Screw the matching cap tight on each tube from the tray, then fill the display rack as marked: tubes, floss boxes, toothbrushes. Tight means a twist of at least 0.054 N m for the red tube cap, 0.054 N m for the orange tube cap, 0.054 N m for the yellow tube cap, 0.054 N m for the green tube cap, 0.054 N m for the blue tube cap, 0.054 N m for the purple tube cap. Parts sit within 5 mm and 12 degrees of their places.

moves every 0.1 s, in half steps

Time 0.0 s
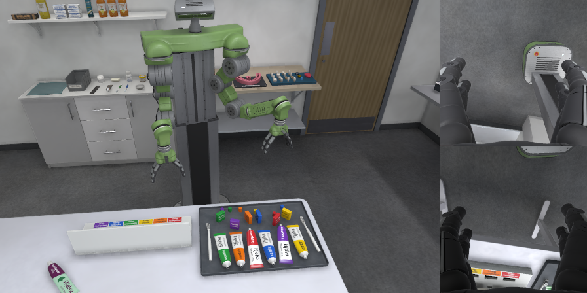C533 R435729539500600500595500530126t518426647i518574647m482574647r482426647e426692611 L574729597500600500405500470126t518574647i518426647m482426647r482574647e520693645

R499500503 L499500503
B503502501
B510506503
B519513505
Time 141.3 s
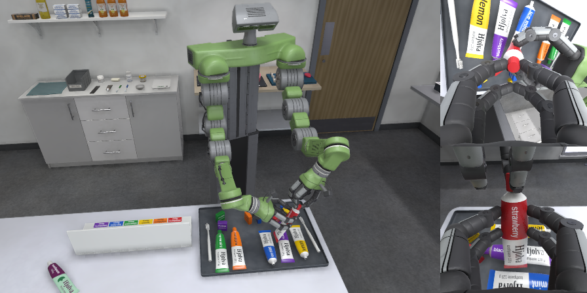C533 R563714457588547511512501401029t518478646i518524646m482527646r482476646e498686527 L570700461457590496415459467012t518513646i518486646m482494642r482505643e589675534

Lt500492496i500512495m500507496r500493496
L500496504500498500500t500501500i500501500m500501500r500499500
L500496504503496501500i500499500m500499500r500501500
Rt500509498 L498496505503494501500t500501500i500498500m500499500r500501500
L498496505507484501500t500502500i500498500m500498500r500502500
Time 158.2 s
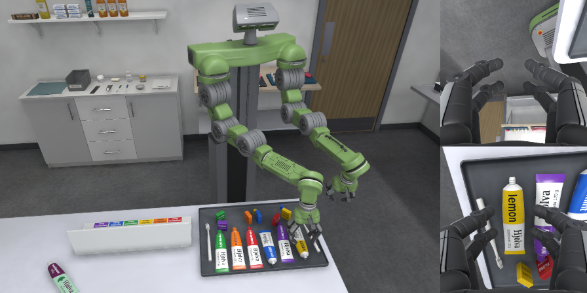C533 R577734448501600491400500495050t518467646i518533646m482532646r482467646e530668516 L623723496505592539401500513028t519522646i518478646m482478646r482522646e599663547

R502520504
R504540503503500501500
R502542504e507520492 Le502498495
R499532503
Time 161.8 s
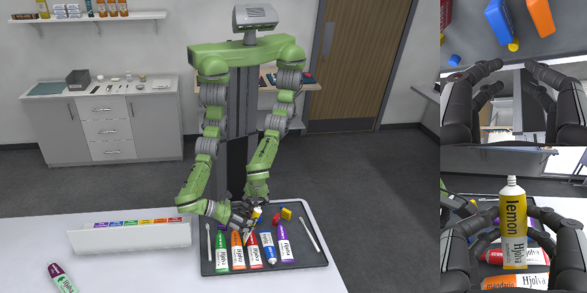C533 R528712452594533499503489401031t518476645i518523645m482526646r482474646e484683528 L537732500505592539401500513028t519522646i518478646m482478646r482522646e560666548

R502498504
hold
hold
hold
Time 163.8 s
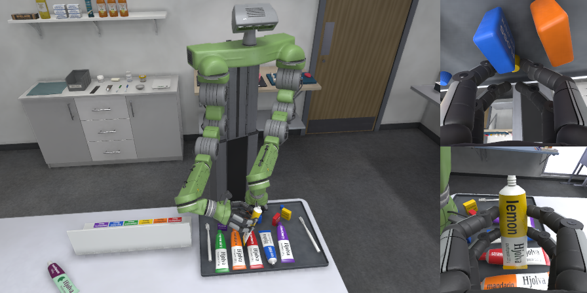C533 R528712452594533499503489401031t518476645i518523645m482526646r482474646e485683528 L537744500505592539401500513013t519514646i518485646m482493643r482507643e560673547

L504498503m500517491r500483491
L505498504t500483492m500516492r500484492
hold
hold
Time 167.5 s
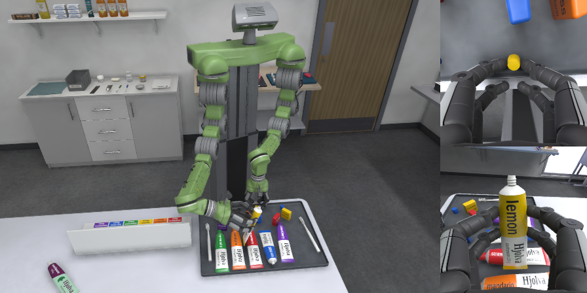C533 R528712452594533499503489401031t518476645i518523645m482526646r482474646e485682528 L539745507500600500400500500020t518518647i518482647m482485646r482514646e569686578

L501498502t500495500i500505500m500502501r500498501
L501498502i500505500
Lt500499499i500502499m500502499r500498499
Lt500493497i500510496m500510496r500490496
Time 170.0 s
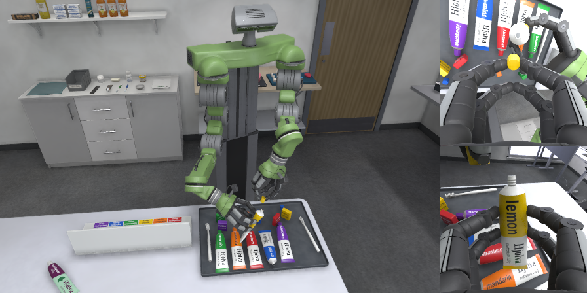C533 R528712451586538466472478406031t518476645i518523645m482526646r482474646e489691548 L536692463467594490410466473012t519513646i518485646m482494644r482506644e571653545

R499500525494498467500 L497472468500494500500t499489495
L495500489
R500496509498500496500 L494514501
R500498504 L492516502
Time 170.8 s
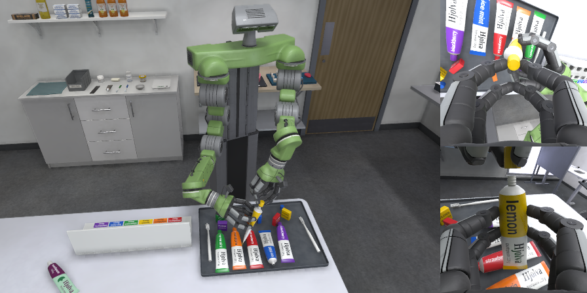C533 R528712453590528465470479407031t518476645i518523645m482526646r482474646e489693550 L535693459468594489411466471012t518513646i518486646m482494644r482506644e569650541

hold
hold
hold
R502496504
hold
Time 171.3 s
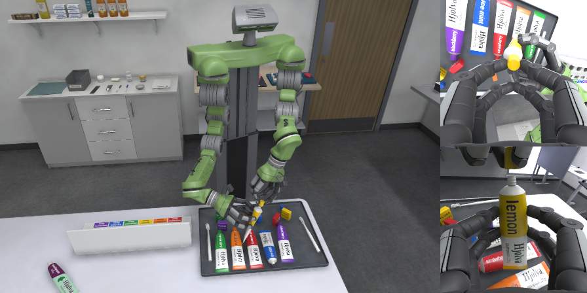C533 R528712453590528465470479407031t518476645i518523645m482526646r482474646e489693550 L535693459468594489411466471012t518513646i518486646m482494644r482506644e569650541

R502498504
hold
hold
L501504506498500501500
L499510507497500504500
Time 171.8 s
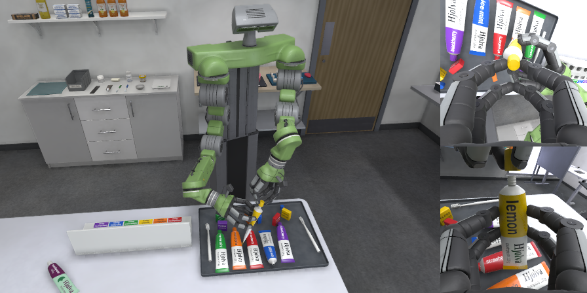C533 R528712453590528465471479407031t518476645i518523645m482526646r482474646e489693551 L535694460467594488411465471012t518513646i518486646m482494644r482506644e569651541

L498512505
L497510504
L497508504
L499504503498502501500
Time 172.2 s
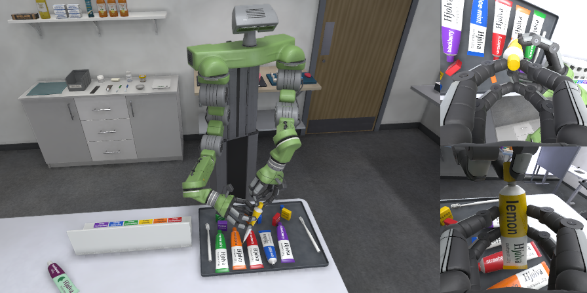C533 R528712453590528465471479407031t518476645i518523645m482526646r482474646e489693551 L534696460466593488411464471012t518513646i518485646m482494644r482506644e569653542

R501498502500498500500i500488497 L504502503493518499500
R501496502503496501500 L507502505487538496500
R502496504503494501500 L512504505478560491500
R502496504501492502500 L515504503472580490500
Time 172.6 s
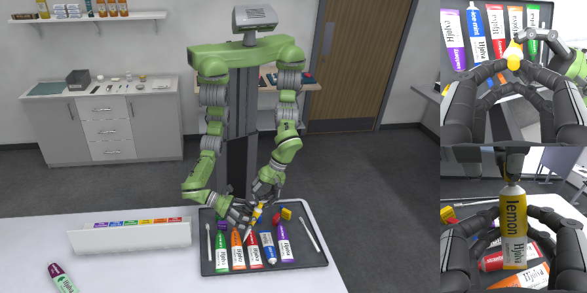C533 R528712453591529469474480406031t518476645i518523646m482526646r482474646e489693549 L536696460466593488406467507012t518513646i518485646m482494644r482506644e570655542

R501496502503492501500 L518506500467596488500
R500498500503492501500 L518506495464606487500t501488495m500511495r500489495
R500498500503490501500 L516504492461608486500
R501496502503490501500 L514502488461610486500
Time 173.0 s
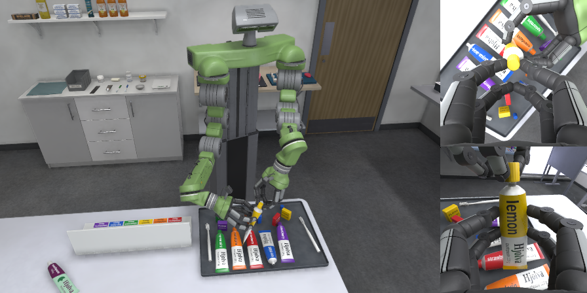C533 R528712453592530476480482404031t518476645i518523646m482526646r482474646e487692544 L539697458466593489438487578012t519513646i518485646m482494644r482506644e572659539

R501496502504490503500 L511500487461610486500
R501496502504490503500 L508498485460610484500
R502498504503490501500 L503498485460610484500
R502498504503490501500 L499496485461610486500
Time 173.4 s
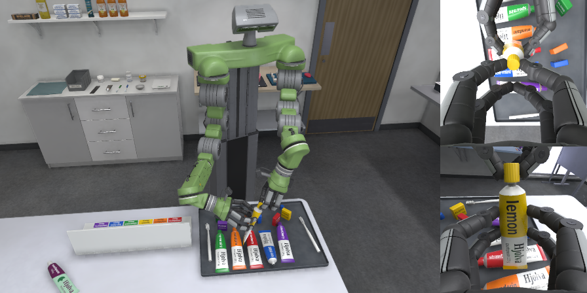C533 R528712453594531483487485402031t518476645i518523646m482526646r482474646e487690540 L540697454468594489515516597012t519513646i518485646m482494644r482506644e572660535

R503496501504490503500 L494494485461610486500
R502496499504492503500 L491494487460610487500
R501498502503492501500 L488494490460610487500m500510495r500490495
R502498504503490501500 L486492494460610484500
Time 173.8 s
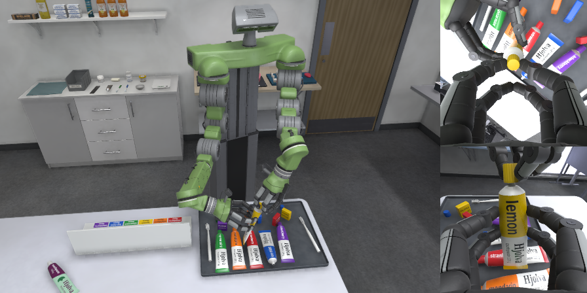C533 R528712453594532490494487401031t518476646i518523646m482526646r482474646e486689535 L538696450468594489581534548012t519513646i518485646m482494644r482506644e570659532

R503496501504490503500 L483490498460610484500
R501496502504490503500 L480490501461612486500
R501498502503490501500 L481492507461610486500
R503498501503492501500 L483494511460610487500
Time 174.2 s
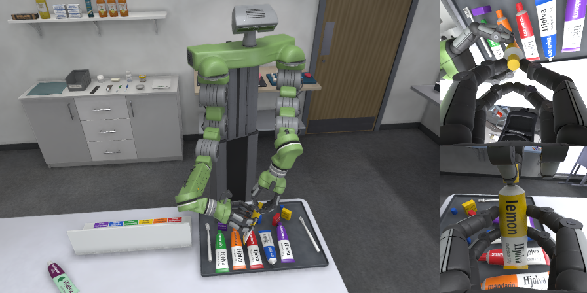C533 R528712453594533498502489401031t518476646i518523646m482526646r482474646e485687530 L534695450468594488590526464012t519513646i518485646m482494644r482506644e568659530

R503496501504492503500 L485494514460610487500
R501496502504490503500 L487494518461610486500
R501498502504490503500 L490498521461608486500
R501498502503492501500 L493498522461610486500
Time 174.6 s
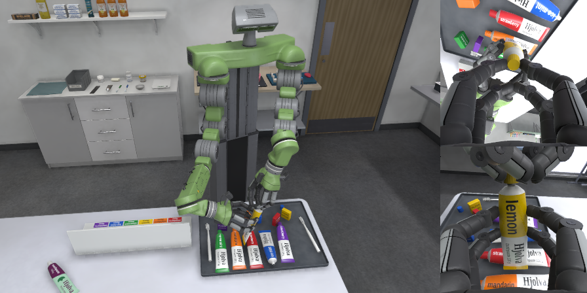C533 R528712452594535506509492401031t518476646i518523646m482526646r482474646e484684526 L531694453467594487535499406012t519513646i518485646m482494644r482506644e567664532

R501498502503492501500 L497500524460610484500
R501498502504490503500 L501502524461610486500
R501496502504490503500 L506502524461610486500
R501498502503490501500 L509502522463606485500
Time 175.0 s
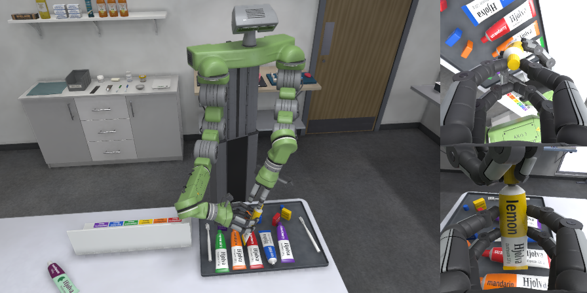C533 R528712452593535513516494401031t518476646i518523646m482526646r482474646e484682521 L531695457467593487455472415012t519513646i518485646m482494644r482506644e567669534

R501498502503492501500 L511504517467596488500
R501498502503494501500 L512502514472582490500
R502498504503496501500 L510502511478560493500t499489495i501516493
R502498504501496502500 L506500508487540496500
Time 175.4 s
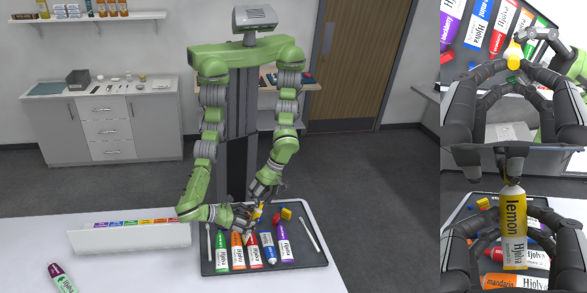C533 R528712452592535518520496402031t518476646i518523646m482526646r482474646e484679517 L533696459466593488417464457012t518513646i518485646m482494644r482506644e568673535

L504498507494520496500
hold
Lt500488495i501517493
hold
Lt500491496i501513495m500508496r500492496
Lt500497499i500504499m500503499r500497499
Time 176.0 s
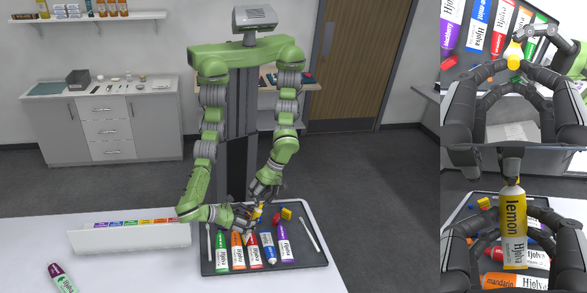C533 R528712452592536518521496402031t518476646i518523646m482526646r482474646e484679517 L533696459466593488415464462012t518513646i518485646m482494644r482506644e568673535

L502498504500498500500t500501500i500499500m500499500r500501500
L502498504501496502500t500501500i500499500m500499500r500501500
L499496503501494502500t500502500i500499500m500498500r500502500
L499496503505484502500t500502500i500498500m500498500r500502500
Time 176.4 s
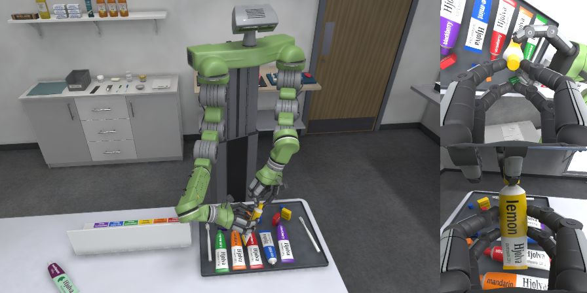C533 R528712452592536518521496402031t518476646i518523646m482526646r482474646e484679517 L533696459466593488417464458017t518516646i518483647m482492644r482508644e568673535

L496496502511468503500t500506500i500495500m500492501r500508501
Re499510498 L493496499520446508500t500505500i500494500m500490502r500510502
R502498504500502500500 L491494496526426511500i500497500m500490502r500510502
L493492490531410511500m500493501r500507501
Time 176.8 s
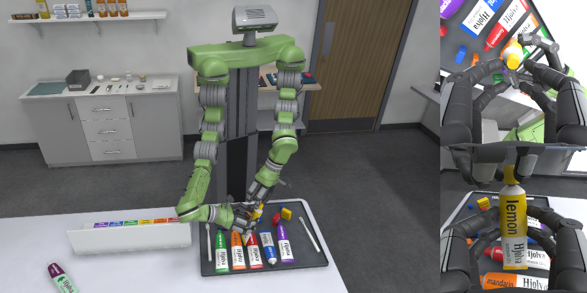C533 R529712452592536518520496402031t518476646i518523646m482526646r482474646e484681517 L531695458466593488446470421027t518521646i518478647m482483646r482517646e567671534

L495492487535400511500i500501500m500496501r500504501
R500496504 L497494486536396513500
R500496504499502498500 L502496486536394513500
L506496486536394513500m500499500r500501500
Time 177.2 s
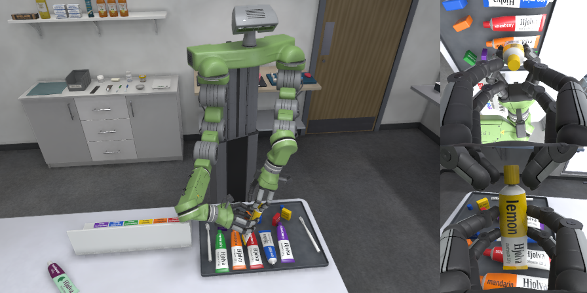C533 R528712452592535517519496402031t518476646i518523646m482526646r482474646e484681518 L531694454468594487520494402026t518521646i518479647m482480647r482520647e566665533

L510498488536394513500
R502498504498500501500 L512498489534394514500
R502500504498502501500 L513500491534396514500
L515502494537396515500
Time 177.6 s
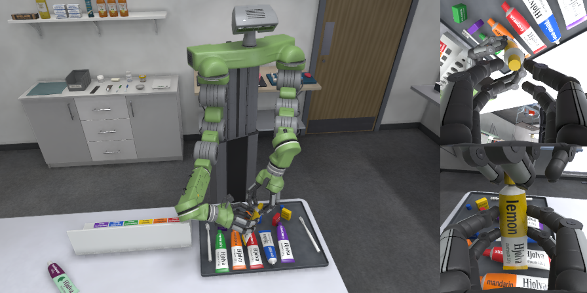C533 R529712452592535516518495402031t518476646i518523646m482526646r482474646e484681519 L533695451468594487582521447026t518521646i518479647m482479646r482521646e567659531

L517502498537394515500
L519504502536394513500
R500496504500502500500 L519506506536396513500
L518504509537396515500
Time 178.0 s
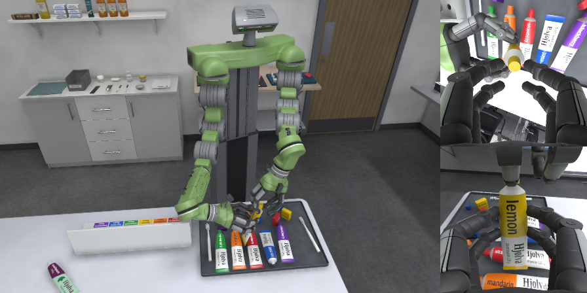C533 R528712452592535515518495402031t518476646i518523646m482526646r482474646e484682519 L537696450468594488590534526026t518521646i518479647m482479646r482521646e569656532

L517504511537394515500
L514504515536394513500
R502498504497502499500 L512504519536396513500
L508502520537396515500
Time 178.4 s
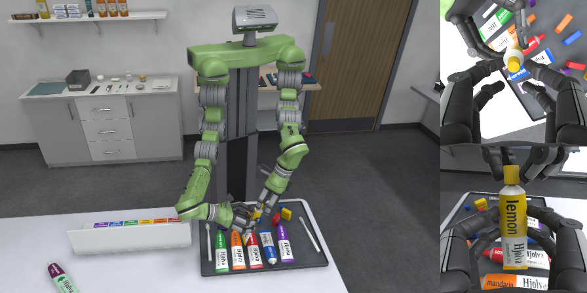C533 R529712452593535514517495402031t518476646i518523646m482526646r482474646e484682520 L540697453468594489539524589026t518521646i518479647m482479646r482521646e571654535

L505500522537396515500
L500500522539396514500
R499498503500502500500 L498500521539396514500
L494498519536394513500
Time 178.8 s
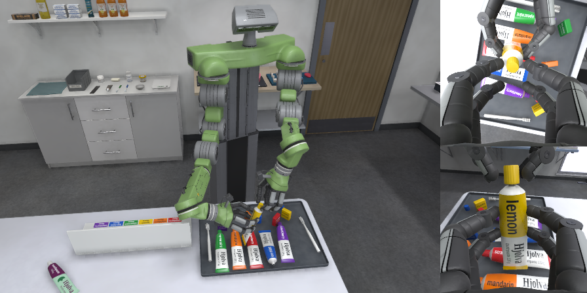C533 R528712452593535513516495401031t518476646i518523646m482526646r482474646e484682520 L539698456466594489463498593026t518521646i518479647m482479646r482521646e572650539

L492498520536394513500
L490496516536396513500
R502498504498502501500 L487494514539396514500
R502498504 L485494510537396515500
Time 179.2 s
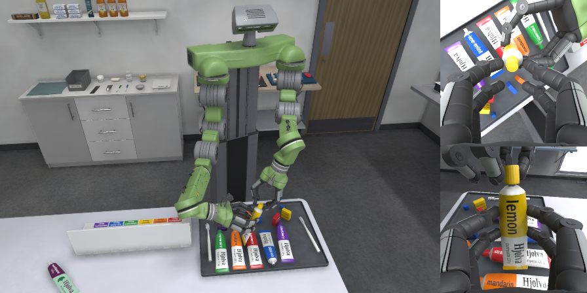C533 R528712452593535512515494401031t518476646i518523646m482526646r482474646e484683521 L537697459466593489411472537026t518521646i518479647m482479646r482521646e571649542

L486492507536396513500
L488494504533408512500
R500498504499502498500 L489494501528422510500t501498500i500503500m500502500r500497500
L492496502520442508500t501495500i500505500m500505500r500495500
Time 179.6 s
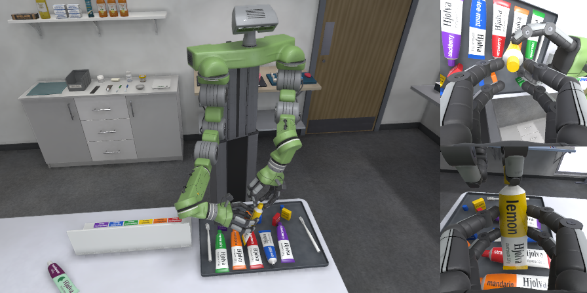C533 R528712452593535511514494401031t518476646i518523646m482526646r482474646e484683521 L534696459466593488412464470024t518520646i518480647m482480646r482520646e570648542

L496494502512462505500
L499496503505480502500t500495500i500505500m500505500r500495500
L500498504503494501500t500495500i500505500m500505500r500495500
Li500501500m500505500r500495500
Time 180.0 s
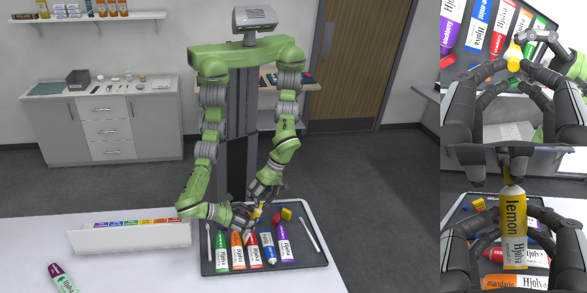C533 R528712452593535511514493401031t518476646i518523646m482526646r482474646e484683522 L533696459466593488417464458015t519515647i518484647m482486646r482514647e569648542

L502498504t500495498i500509496m500508497r500492497
L502498504497504499500t500489494i500519491m500516492r500484492
L505500504492518497500t500483491i500527486m500522488r500478488
R502498504 L505500506487538496500i500525488m500517491r500483491
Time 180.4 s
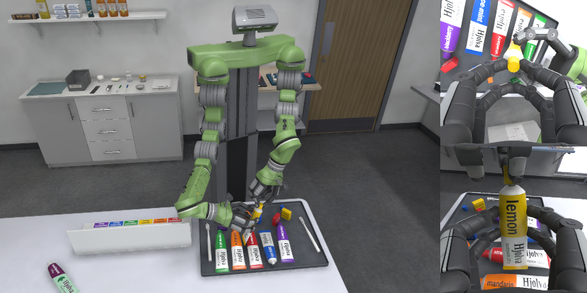C533 R528712452593535511514493401031t518476646i518523646m482526646r482474646e484683522 L534696459466593488413464467012t519513646i518485646m482495643r482505643e569649542

R502498504501498502500 L510500506478560493500t500483492i500526488m500516492r500484492
L514502506472580490500
L517504502467596488500
R502500504500498500500 L517504498462606488500
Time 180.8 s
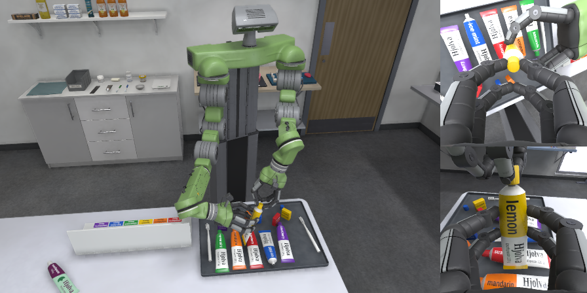C533 R528712452593535512515494401031t518476646i518523646m482526646r482474646e484683521 L536697459466593489410471531012t519513646i518486646m482495643r482505643e571652542

L516502496461608486500
R502498504500498500500 L514500493460610484500
L511500490460610484500
R501498502501498502500 L508498489461610486500
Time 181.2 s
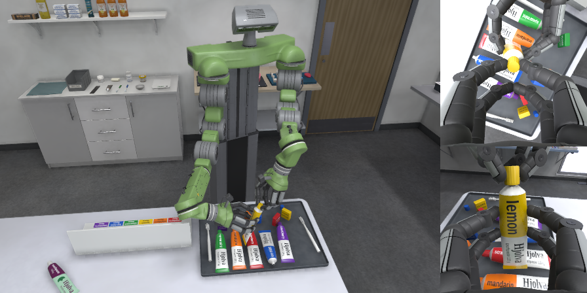C533 R528712452593535513516494401031t518476646i518523646m482526646r482474646e484682520 L539698456467594489461497592012t519513646i518486646m482495643r482505643e571656539

L505496488462610488500
R502498504501498502500 L503496487460612487500
R502498504m500484496r500519493 L500496487460612487500
R502498504500498500500 L495492487461610486500
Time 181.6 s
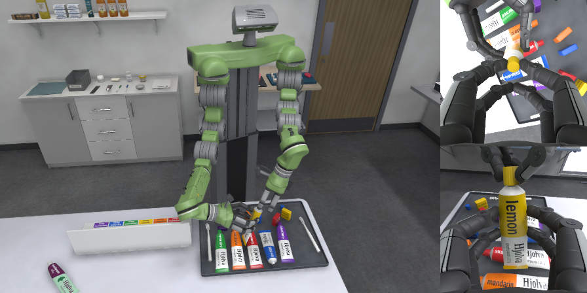C533 R528712452592535515518495402031t518476646i518523646m482526646r482474646e484682519 L539697453467594489542524588012t519513646i518486646m482495643r482505643e571658535

R502498504500498500500 L491492491461608486500
L488492495460610487500
R501498502501498502500 L487492496460612487500
L486492498460610484500
